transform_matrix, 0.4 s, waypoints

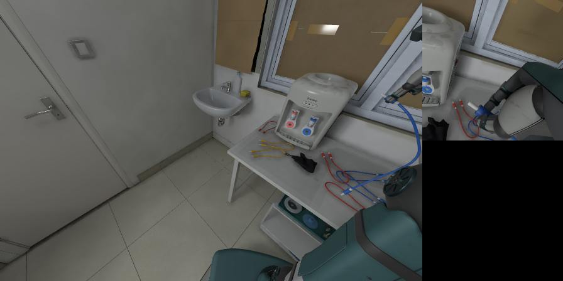R 530 -273 1251, 25 18 -95, 57 -82 0, 3, tips 16 34 124, 17 58 125, 7 45 63. Base. Camera 22 190 1438, 73 15 -66, 20 -98 0
matrix: 0.785 0.566 0.253 0.530 0.538 -0.824 0.176 -0.273 0.308 -0.002 -0.951 1.251; gripper: 0.003; thumb: 0.016 0.034 0.124; index: 0.017 0.058 0.125; middle: 0.007 0.045 0.063
base: 0.000 0.000 0.000

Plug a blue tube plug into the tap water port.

matrix: 0.777 0.577 0.251 0.530 0.549 -0.816 0.180 -0.273 0.309 -0.002 -0.951 1.252; gripper: 0.000; thumb: 0.018 0.048 0.120; index: 0.018 0.045 0.120
base: 0.001 0.000 0.000
